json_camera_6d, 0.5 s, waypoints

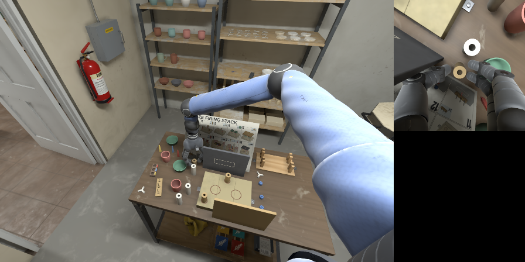R -14 180 1052, 5 84 55, -97 17 -18, 35, tips 0 -30 176, 15 28 178, -15 28 178. Base. Camera 907, 0 -73 -69
{"arm": {"position": [-0.014, 0.180, 1.052], "rotation": [0.246, 0.521, -0.818, -0.968, 0.172, -0.181], "gripper": 0.035, "thumb": [0.000, -0.030, 0.176], "index": [0.015, 0.028, 0.178], "middle": [-0.015, 0.028, 0.178]}, "base": [0.000, 0.000, 0.000]}

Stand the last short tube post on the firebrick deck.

{"arm": {"position": [-0.014, 0.180, 1.052], "rotation": [0.246, 0.521, -0.818, -0.968, 0.172, -0.181], "gripper": 0.020, "thumb": [0.000, -0.023, 0.176], "index": [0.015, 0.020, 0.178], "middle": [-0.015, 0.019, 0.178]}, "base": [0.000, 0.000, 0.000]}
